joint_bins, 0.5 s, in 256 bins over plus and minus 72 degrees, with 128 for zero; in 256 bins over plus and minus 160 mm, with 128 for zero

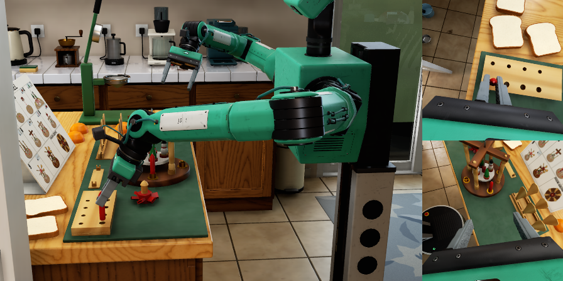R joints 101 80 -78 130 -69 66 151, 463 -254 234, 33 55 -76, 94 -23 24, 80. L joints 115 62 -122 106 73 -54 51, 664 376 91, 54 0 -84, 0 -100 0, 13. Torso joints 647. Base. Camera 529 1628 632, -9 -95 -30, -100 10 1

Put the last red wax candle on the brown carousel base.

128 128 128 128 128 128 128 186 136 120 130 155 122 114 161 0 128 128 128 128
